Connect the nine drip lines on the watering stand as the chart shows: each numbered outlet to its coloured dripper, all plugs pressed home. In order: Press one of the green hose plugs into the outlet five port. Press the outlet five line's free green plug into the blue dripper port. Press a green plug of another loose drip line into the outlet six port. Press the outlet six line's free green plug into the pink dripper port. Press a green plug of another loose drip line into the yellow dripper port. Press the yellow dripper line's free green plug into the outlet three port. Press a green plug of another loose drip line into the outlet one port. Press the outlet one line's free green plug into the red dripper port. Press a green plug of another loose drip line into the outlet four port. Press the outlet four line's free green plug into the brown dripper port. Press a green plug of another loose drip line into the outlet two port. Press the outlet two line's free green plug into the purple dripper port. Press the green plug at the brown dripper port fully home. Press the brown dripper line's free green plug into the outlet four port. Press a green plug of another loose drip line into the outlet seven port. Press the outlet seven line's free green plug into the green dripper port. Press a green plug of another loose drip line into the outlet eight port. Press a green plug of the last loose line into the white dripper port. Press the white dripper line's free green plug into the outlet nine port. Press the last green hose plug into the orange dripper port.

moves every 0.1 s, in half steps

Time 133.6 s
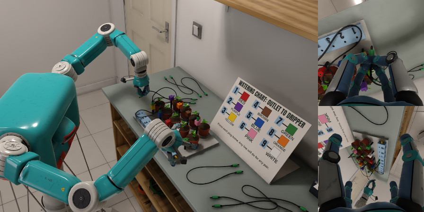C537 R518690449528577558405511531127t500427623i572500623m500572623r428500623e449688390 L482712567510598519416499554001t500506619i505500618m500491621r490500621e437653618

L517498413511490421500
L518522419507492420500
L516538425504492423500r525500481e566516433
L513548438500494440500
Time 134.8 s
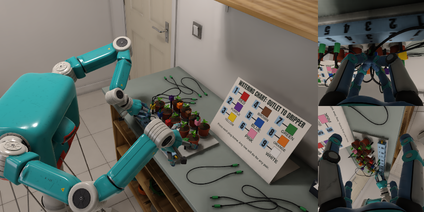C537 R518690449528577558406511531127t500427623i572500623m500572623r428500623e449688390 L489728544569568525431552550001t500506619i505500618m500492621r490500621e457663597

L493504496501500480500
L490506497501500477500
L491504498499500479500
L496506499500500487500e509512486
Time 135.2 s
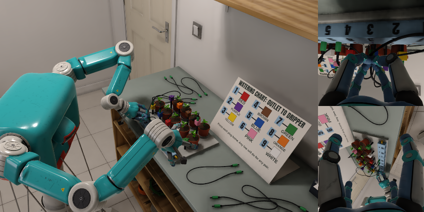C537 R518690449528577558406511531127t500427623i572500623m500572623r428500623e449688390 L488730544578557525439562550001t500506619i505500618m500492621r490500621e460667594

L497510500
L497510500
L497510500
hold
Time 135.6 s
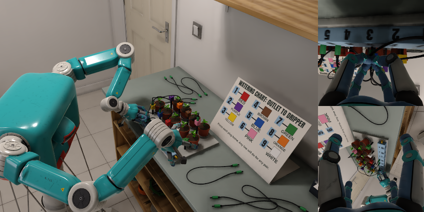C537 R518690449528577558406511531127t500427623i572500623m500572623r428500623e449688390 L488732544579556525440563550001t500506619i505500618m500492621r490500621e461669592

L500502500500500500500
hold
hold
L497508500i481500486
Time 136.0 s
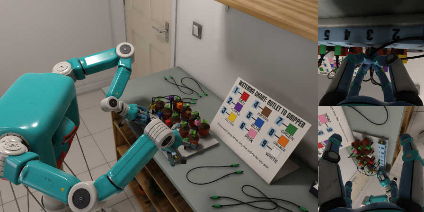C537 R518690449528577558406511531127t500427623i572500623m500572623r428500623e449688390 L488732544579555526440563550001t500506619i505500618m500492621r490500621e461669592

L497514500
L498520499
L498524499
L497528500
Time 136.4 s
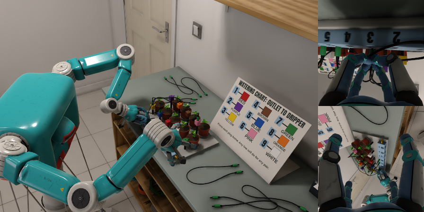C537 R518690448528577558406511531127t500427623i572500623m500572623r428500623e449688390 L488733543580553526442564550001t500506619i504500618m500492621r489500621e461671591

L499530502
L499530502
hold
hold
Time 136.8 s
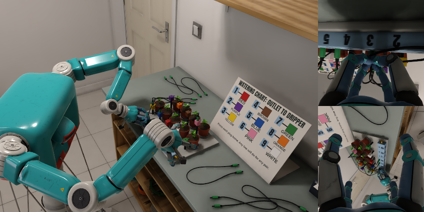C537 R518690448528577558406511531127t500427623i572500623m500572623r428500623e449688390 L488734543581553526442564550001t500506619i504500618m500491621r489500621e461672591

hold
L497512500
L497504500
L497498500
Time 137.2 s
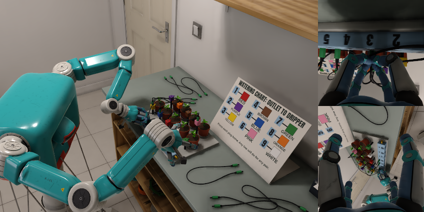C537 R518690449528577558406511531127t500427623i572500623m500572623r428500623e449688390 L488734544580555526441563550001t500506619i504500618m500491621r489500621e461671592

L498494499
hold
hold
Li481500486r526500481
hold
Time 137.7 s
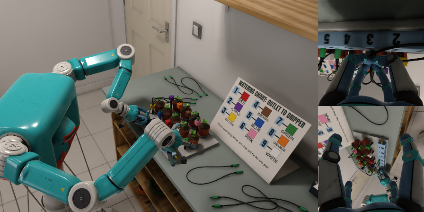C537 R519690449528577558406511531127t500427623i572500623m500572623r428500623e449688390 L488734543579556526440562550001t500506619i504500618m500492621r490500621e461671592

L497496500
hold
Lt500492495i486500491m500519486r520500487
Lt500501501i499500500m500506496r507500496
Lt500509504i510500505m500494502r496500502
Lt500509504i512500505m500492502r494500502
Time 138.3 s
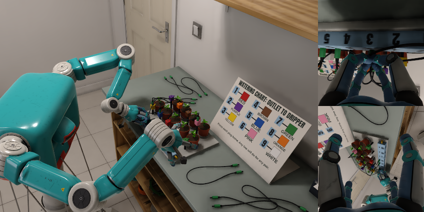C537 R518690449528577558406511531127t500427623i572500623m500572623r428500623e449688390 L488733544579556525440562550006t500509621i506500619m500490621r489500621e461670592

Li510500504m500491502r493500502
L498494499t500505501i507500502r493500502e501490496
L497476503m500497500r496500501
L495450509498498499500r499500500
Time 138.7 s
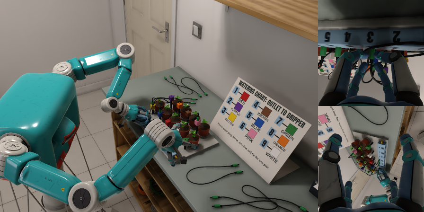C537 R519690448528577558406511531127t500427623i572500623m500572623r428500623e449688390 L488732544579556525440562550022t500517623i516500623m500482623r482500624e461668592

L506422524484492497500
L523406538467482493500
L540402549448472491500e426452592
L549406556435464491500t500503500i504500500m500497500r497500500e419464586
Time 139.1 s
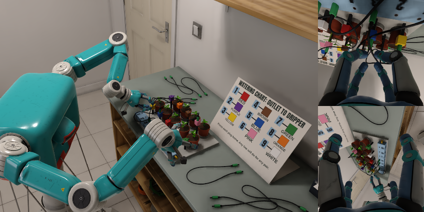C537 R518690449528577558406511531127t500427623i572500623m500572623r428500623e449688390 L493714551579558522438574526022t500518623i517500623m500482623r482500623e450658607

L560412563431460490500t500509500i509500500m500491500r491500500e418478580
L568418572428458490500i509500500e423490568
L575432575428458493500e435498553
L580444579430456494500e450502539
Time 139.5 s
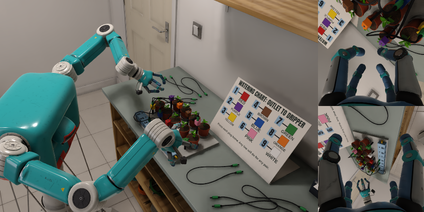C537 R518690449528577558406511531127t500427623i572500623m500572623r428500623e449688390 L507697565577562514444576467038t500526623i525500623m500475623r475500623e434655621

L583464582431456495500
L585478583430456497500
L582498583430456499500
L580516582432454501500
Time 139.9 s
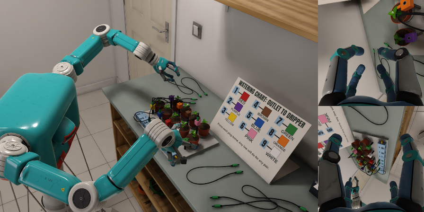C537 R518690449528577558406511531127t500427623i572500623m500572623r428500623e449688390 L525693583575566506465546419040t500527623i527500623m500473623r473500623e429658625

L580538579432452501500
L577556574433452502500e528532492
L569574567434452505500e534538487
L560586560437454507500
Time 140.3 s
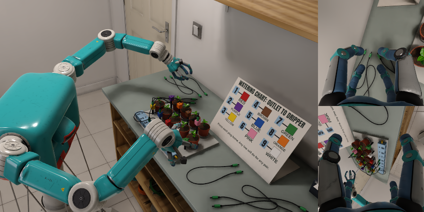C537 R518690449528577558406511531127t500427623i572500623m500572623r428500623e449688390 L542705598572569498498498400040t500527623i527500623m500473623r473500623e435665624

L550602549438454509500
L541606542440454510500
L527602530448460509500
L517592520461468507500
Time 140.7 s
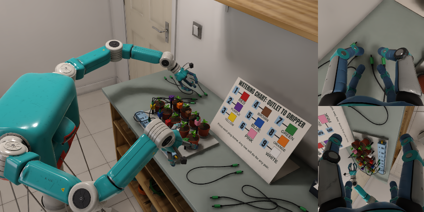C537 R519690449528577558406511531127t500427623i572500623m500572623r428500623e449688390 L551727607569572490531458415040t500527623i527500623m500473623r473500623e442679619

L510574510478482505500
L503554505
L499528502500498500500
hold
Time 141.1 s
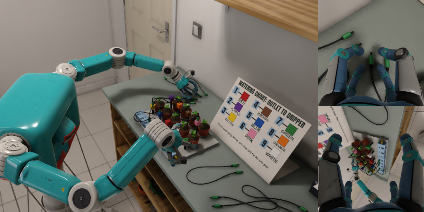C537 R519690449528577558406511531127t500427623i572500623m500572623r428500623e449688390 L552740609568572488539451422040t500527623i527500623m500473623r473500623e445687617

hold
hold
hold
hold
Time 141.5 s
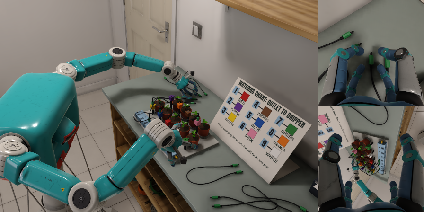C537 R518690449528577558406511531127t500427623i572500623m500572623r428500623e449688390 L552740609568572489539451422040t500527623i527500623m500473623r473500623e445686617

L497502500t500495500i495500500m500505500r505500500
L496508499501500498500e503498500
L496518499t500495500i495500500r505500500
L497522500t500496500i495500500m500505500r505500500
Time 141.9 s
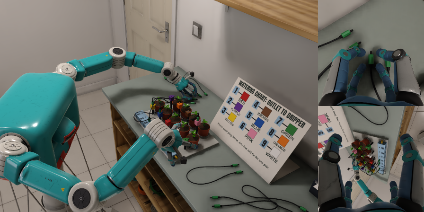C537 R518690449528577558406511531127t500427623i572500623m500572623r428500623e449688390 L552742609569572489539451422031t500522623i523500623m500477623r478500623e445686617

L499524502t500494498i491500497m500508497r509500497
L499514502t500498500i498500500m500503500r502500500
L497506500
Li502500501m500498502
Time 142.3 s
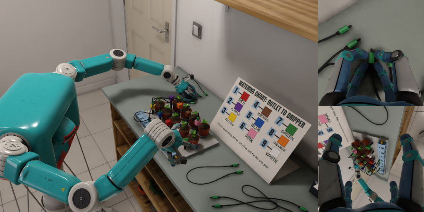C537 R518690448528577558406511531127t500427623i572500623m500572623r428500623e449688390 L552746609569572489539451422022t500519623i518500623m500483622r483500622e445689616

hold
Lm500497501r497500501
Lm500496501
L498502499
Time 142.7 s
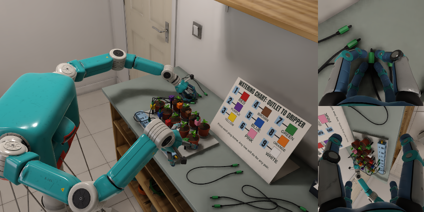C537 R518690448528577558406511531127t500427623i572500623m500572623r428500623e449688390 L552746609569572489539451422023t500519623i519500623m500483622r483500622e445689616

L498504499499500502500t500497500i497500500m500500501r500500501
Lt500494498i492500497m500506498r506500498
L498506499t500488494i483500491m500515492r516500492
L498508499t500483490i476500485m500523486r524500486
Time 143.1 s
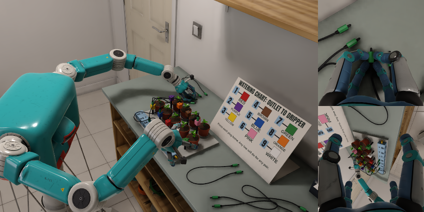C537 R518690449528577558406511531127t500427623i572500623m500572623r428500623e449688390 L552747609568572489539451422012t500513621i512500620m500488620r488500621e446689616

Lt500486492i480500488m500520488r521500487
L498502499t500490494m500520487r521500486
L498504499t500490493i483500488m500522484r524500483
Lt500492495i485500490m500520487r522500486
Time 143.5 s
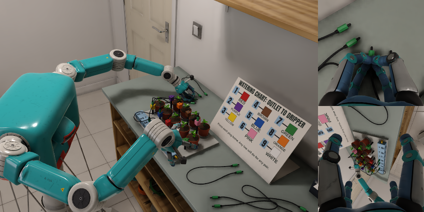C537 R518690448528577558406511531127t500427623i572500623m500572623r428500623e449688390 L552747609569572489539451422002t500506618i506500617m500491619r489500620e446690616

Lt500496498i490500495m500515492r516500491
L498502499t500499500i494500498m500510495r511500494
L500498500t500497499i493500497m500511494r513500493
L500490500t500495498i491500496m500513493r515500492
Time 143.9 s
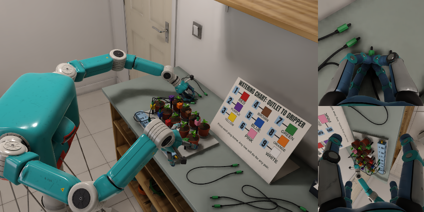C537 R518690448528577558406511531127t500427623i572500623m500572623r428500623e449688390 L552747609569572489539451422004t500507619i506500618m500491620r489500621e445689616

L498478499t500494497i490500495m500515492r516500491
L498464499t500493496i489500493m500516490r518500489
L498460499t500492495i487500492m500518489r519500488
L500474500t500491495i486500491m500519488r520500487
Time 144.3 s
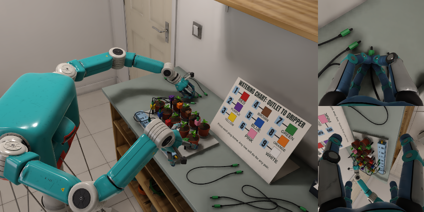C537 R518690449528577558406511531127t500427623i572500623m500572623r428500623e449688390 L552742609568572489539451422003t500507619i505500618m500491621r490500621e445687617

Lt500490494i485500490m500520487r521500486
Lt500489493i484500489m500521485r522500485
Li483500488m500522484r524500484
R497492500 L497492500t500488492i482500487m500523483r525500483
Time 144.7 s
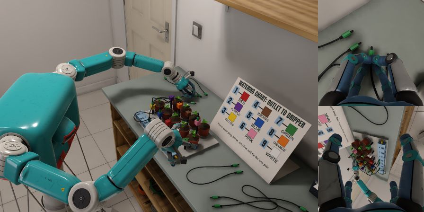C537 R518690449528577558406511531127t500427623i572500623m500572623r428500623e449688390 L552741609568572489539451422002t500506619i505500618m500491621r490500621e445686617

R497484500e500490503 L497484500t500487491i481500486m500524482r526500481e497502500
R497470500e499478504 L499470502i480500485m500525481r526500480e496498499
R497460500e498468506 L497462500t500487491e497488497
R497454500e498460506 L497454500e497480497
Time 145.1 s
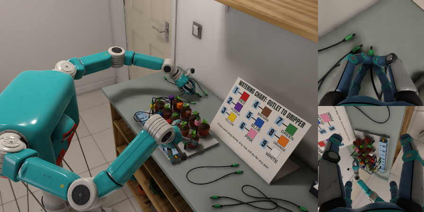C537 R518685449528577558406511531127t500427623i572500623m500572623r428500623e449684391 L552735609568572489539451422001t500505619i505500618m500491621r490500621e444685617

R497446500e499454507 L498446499e497474497
R497450500e498458506 L497450500e497474497
R499456502e497460503 L497456500e498474496
R498458499e497460503 L499458502e498472496
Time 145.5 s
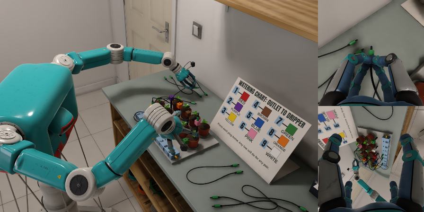C537 R518675449528577558406511531127t500427623i572500623m500572623r428500623e449674392 L552725609568572489539451422001t500505619i505500618m500491621r490500621e443679617

R498460499e497464503 L498458499e499472494
R497458500e497462503 L498458499e499472494
R497456500e497458503 L497456500e499470494
R497454500e497458503 L497454500e498468496
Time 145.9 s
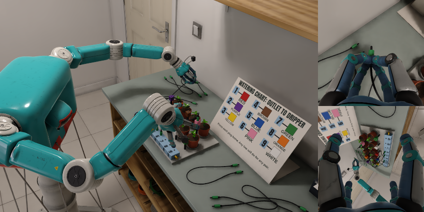C537 R518666449528577558405511531127t500427623i572500623m500572623r428500623e449665393 L552717609568572489539451422001t500505619i505500618m500491621r490500621e443673616

R499454502e499458502 L499454502e499466494
R499458502e499460502 L500458500e501468496
R498464499e499466502 L498464499e501474496
R498460499e499464502 L498460499e498474496
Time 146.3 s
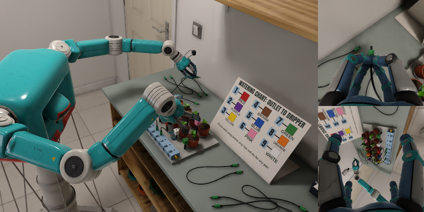C537 R518658449528577558405511531127t500427623i572500623m500572623r428500623e448657394 L552708609568572489539451422001t500505619i505500618m500491621r490500621e443666615

R497458500e499464502 L497458500r526500480e498472496
R497456500e500462503 L497456500e498470496
R497460500e499464502 L497460500e499472494
R498456499e499460502 L497456500e501472493
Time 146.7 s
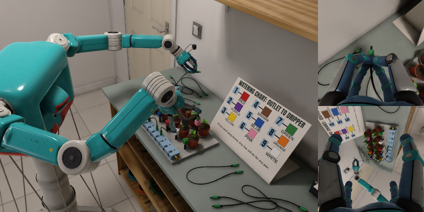C537 R518649449528577558406511531127t500427623i572500623m500572623r428500623e448648394 L552700609569572489539451422001t500505619i505500618m500491621r490500621e443660614

R498454499e499458502 L497454500e501470493
R497458500e499460502 L499458502e501472493
R497468500e497468500 L497468500e500478490
R499478502 L497478500e499492492
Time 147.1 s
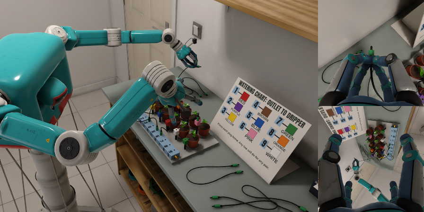C537 R518641448528577558405511531127t500427623i572500623m500572623r428500623e448640394 L552692609568572489539451422001t500505619i505500618m500491621r490500621e443654612

Le501502493
hold
hold
hold
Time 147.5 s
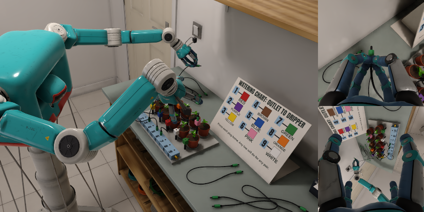C537 R519640449528577558405511531127t500427623i572500623m500572623r428500623e448639395 L552691609568572489539451422001t500505619i505500618m500491621r490500621e443654611

hold
R496512499 L486496501513510497500
R496532499 L467502502527520496500
R498556499 L434522505538530495500
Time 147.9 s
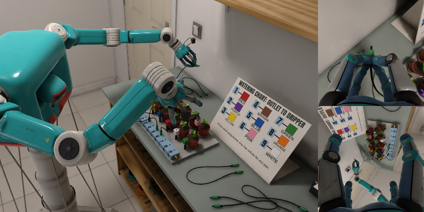C537 R518644448528577558405511531127t500427623i572500623m500572623r428500623e447642394 L549691609569572491533458415001t500505619i505500618m500491621r490500621e440655615

R497570500 L402540505546538494500
R496576502 L390548505548540495500
R497578500 L388548501548538495500i479500485
R500580497 L387548495549540497500
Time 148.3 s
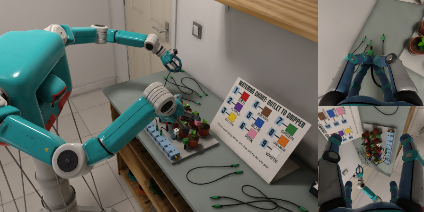C537 R518660449528577558405511531127t500427623i572500623m500572623r428500623e444652392 L527701610570572497506490401001t500505619i505500618m500491621r491500621e420656629

R498580499 L387546489554544498500e422474544
R497578500 L389540481560548500500m500526480r526500480e435470535
R497576500 L394530472561550501500e448472525
R498570499 L405518461563548503500e465474518
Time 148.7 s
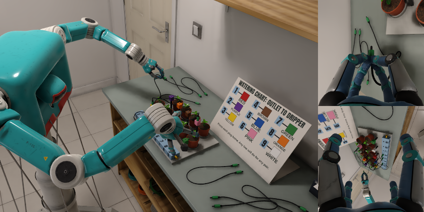C537 R518678449528577558405511530127t500427623i572500623m500572623r428500623e440662392 L504710606570571504472532410001t500505619i505500619m500491621r491500621e406651637

R500562497 L412510453564548504500e478480511
R500546497 L420504447563550505500
R497532500 L425500443562550507500
R497518500 L436500439563548508500
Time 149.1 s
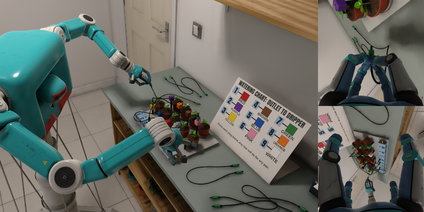C537 R518689448528577558405511531127t500427623i572500623m500572623r428500623e438667392 L486712595570570511443565449001t500505619i505500619m500491621r491500621e403648638

L447500433564548511500
L462504430562548513500
L475510427564548514500
L487518422564548514500
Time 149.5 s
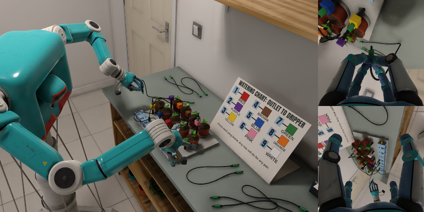C537 R518690448528577558405511531127t500427623i572500623m500572623r428500623e438667392 L478714581570569520429570506001t500505619i505500619m500491621r491500621e411657633

L497526419561546514500e575562437
L503536422549536512500e570560434
L505542431532524508500e554554435
L503546453516512506500
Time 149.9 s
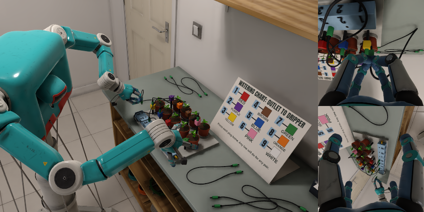C537 R518690448528577558405511531127t500427623i572500623m500572623r428500623e438667392 L478722565570567525431554548001t500505619i505500619m500491621r491500621e425670620

L500540474
L499524489
hold
hold
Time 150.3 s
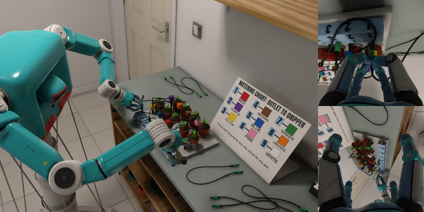C537 R518690448528577558405511531127t500427623i572500623m500572623r428500623e438667392 L479727561570567526431552550001t500505619i505500619m500491621r491500621e426674616

hold
hold
L497498500
hold
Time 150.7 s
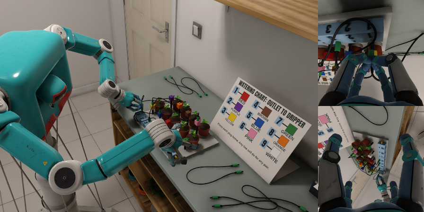C537 R518690448528577558405511531127t500427623i572500623m500572623r428500623e438667392 L479727561570567526431552550001t500505619i505500619m500491621r491500621e426674616

hold
hold
hold
hold
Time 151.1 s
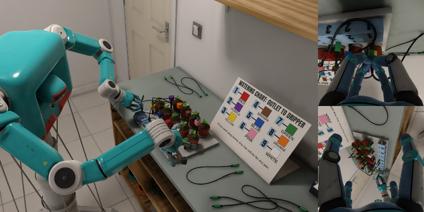C537 R518690448528577558405511531127t500427623i572500623m500572623r428500623e438667392 L478728561570567526431552550001t500505619i505500619m500491621r491500621e426674616

hold
hold
hold
hold
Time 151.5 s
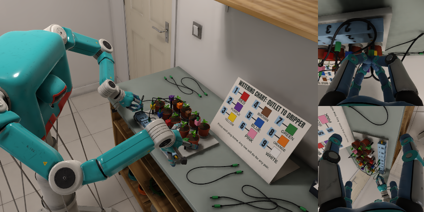C537 R518690448528577558405511531127t500427623i572500623m500572623r428500623e438667392 L479728561570567526431552550001t500505619i505500619m500491621r491500621e426674616

hold
hold
hold
L497500497497500495500
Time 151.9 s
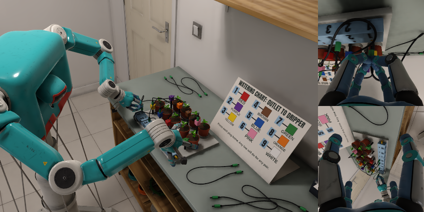C537 R518690448528577558405511531127t500427623i572500623m500572623r428500623e438667392 L479728561570567526431552550001t500505619i505500619m500491621r491500621e426674616

L497502495495500491500
L497502495498500493500
hold
hold
